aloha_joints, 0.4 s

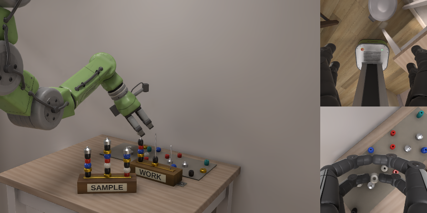R joints 31 -13 53 67 123 101 -73, 448 -541 904, 9 -56 -83, -99 -16 -1, 0, tips 18 -8 130, 18 4 130, -18 15 130, -18 -14 130. L joints -29 -12 87 38 119 149 -122, 459 -10 987, 0 0 -100, 0 -100 0, 126, tips 18 74 147, 18 -74 147, -18 -74 147, -18 74 147. Torso joints 741. Base. Camera -658 -377 1253, 96 -18 -23, -18 -98 3
[-0.501, -0.218, 1.524, 0.664, 2.084, 2.592, -2.127, 1.00, 0.018, 0.074, 0.147, 0.018, -0.074, 0.147, -0.018, -0.074, 0.147, -0.018, 0.074, 0.147, 0.535, -0.233, 0.927, 1.176, 2.147, 1.766, -1.280, 0.00, 0.018, -0.008, 0.130, 0.018, 0.004, 0.130, -0.018, 0.015, 0.130, -0.018, -0.014, 0.130, 0.741, 0.000, 0.000, 0.000]

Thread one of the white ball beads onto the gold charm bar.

[-0.501, -0.218, 1.523, 0.665, 2.084, 2.591, -2.127, 1.00, 0.018, 0.074, 0.147, 0.018, -0.074, 0.147, -0.018, -0.074, 0.147, -0.018, 0.074, 0.147, 0.608, -0.339, 1.092, 1.211, 1.831, 2.135, -1.219, 0.00, 0.018, -0.006, 0.129, 0.018, 0.001, 0.128, -0.018, 0.011, 0.129, -0.018, -0.010, 0.129, 0.741, 0.000, 0.000, 0.000]
